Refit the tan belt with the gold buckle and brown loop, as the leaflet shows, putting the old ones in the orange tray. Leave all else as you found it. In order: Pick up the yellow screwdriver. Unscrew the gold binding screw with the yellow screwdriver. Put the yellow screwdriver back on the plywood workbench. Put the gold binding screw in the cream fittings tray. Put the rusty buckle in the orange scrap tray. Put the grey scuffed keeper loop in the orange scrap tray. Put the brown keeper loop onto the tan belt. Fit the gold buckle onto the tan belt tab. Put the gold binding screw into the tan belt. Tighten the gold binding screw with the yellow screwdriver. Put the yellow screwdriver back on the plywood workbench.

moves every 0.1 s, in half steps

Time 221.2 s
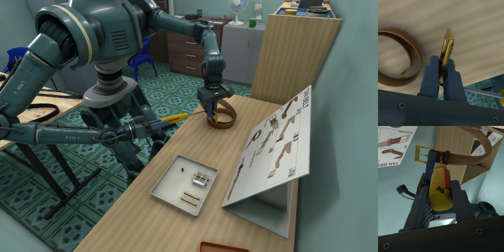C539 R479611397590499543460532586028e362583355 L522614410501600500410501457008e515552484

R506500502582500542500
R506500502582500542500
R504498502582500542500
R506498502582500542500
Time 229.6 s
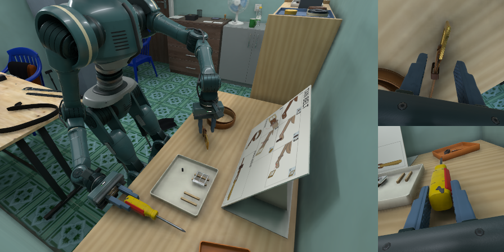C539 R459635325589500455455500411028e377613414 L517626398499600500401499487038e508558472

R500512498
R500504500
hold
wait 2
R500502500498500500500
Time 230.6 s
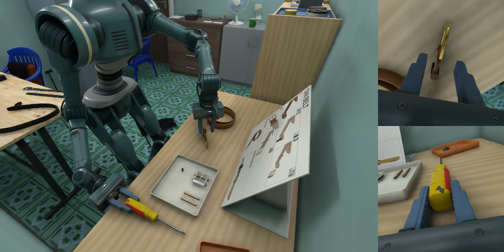C539 R459637324589499455455500411028e379614414 L517626398499600500401499487038e508558472

R500508500
R500500500
hold
hold
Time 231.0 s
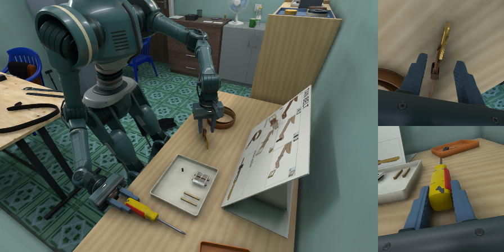C539 R459637324589500455455500411028e379614414 L517626398499600500401499487038e508558472

hold
hold
hold
L500496510496494496500
R500500500500500500518 L499490524490488490522
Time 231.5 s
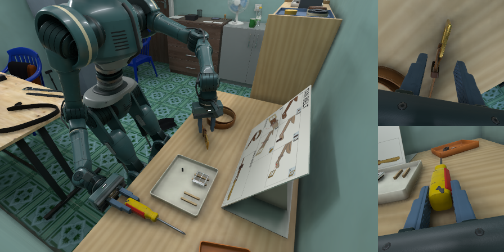C539 R459637324589500455455500411028e379614414 L516626399500600499401500485038e509558473

L500480542481480483500
L498474556475474477500
R500494500 L495468568469468475500
R498490502 L493462574463464472500
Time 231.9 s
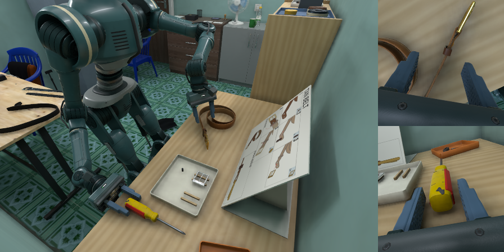C539 R459636324589500455455500411046e379614414 L516619413522595479409513461060e518555494

R496480502 L495458580457464474500
R494464504502500502500 L492454586451462474500
R490450506506498510514 L490452588449464476500
R482444507509494520500 L491456578453470480500
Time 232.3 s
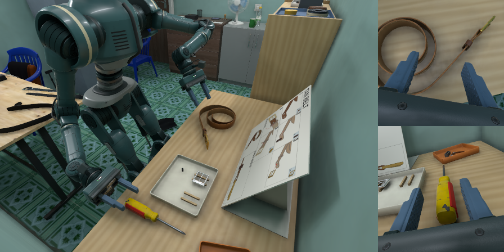C539 R457629325590504456456500410052e371611413 L515610430545579459423510436060e519557521

R480448509511494524500 L493466560463476486500
R488464509511494522500 L497482532478486493500
R492480508509496518500 L499494512492494496500
R492484506507496516500e441430425 L498498504496498498500
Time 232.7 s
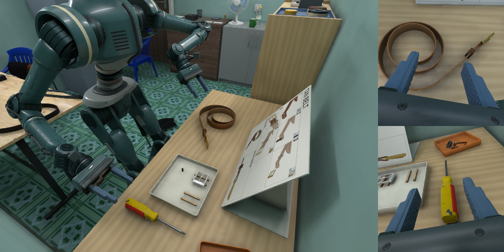C539 R453621327589524461460499408060e348595396 L514604438556567450432502426060e516560533

R492482508507496514500e460444446 L484494489492502500500e519450475
R492482508507496514500e476458463 L479494485492504500500e537382440
R492484506507496514500e489480487 L498496504496498498500e529340427
R490480506509496520500 L523498529502492498500e506356446
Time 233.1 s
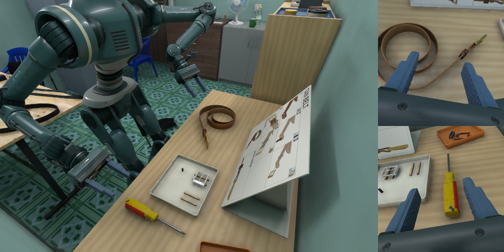C539 R451617329587537466463500407060e341586388 L512604438556564447432499427060e521539523

R480466511515492535500e508512506 L523498527e497420476
R473462513516492541500e510508492 L510498510502496500500e498474492
R478472511513494533500e513508485 L500500500e500498494
R488484505507496518500e511510486 Le500500498
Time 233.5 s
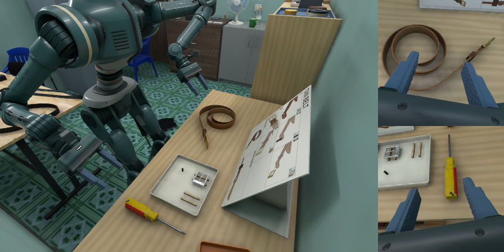C539 R447610331576560474468500405060e343588388 L514603440557564450434500425060e521529520

R496492502502498508500e506506494
R500498500500500502500
hold
hold
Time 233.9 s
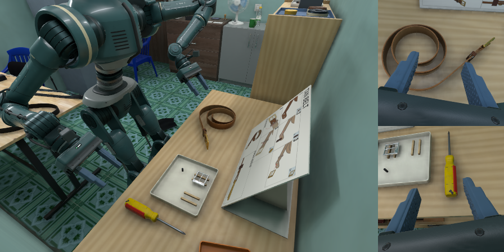C539 R446609332575562475468500405060e344589387 L514603440557564450434500425060e521529519

hold
hold
hold
hold
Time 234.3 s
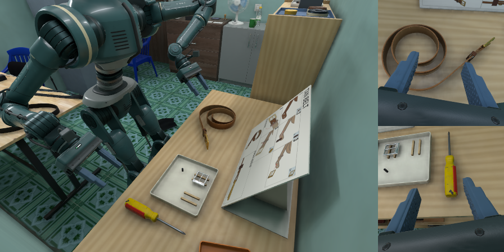C539 R446609332575562475468500405060e344589387 L514603440557565450434500425060e521529519

hold
hold
hold
hold
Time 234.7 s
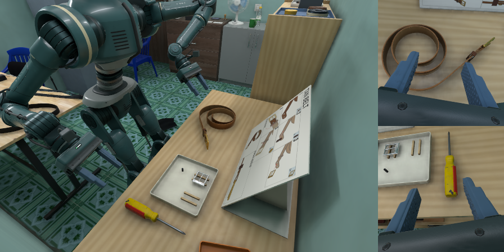C539 R446609332575562475468500405060e344589387 L514603440557565450434500425060e521529519

done
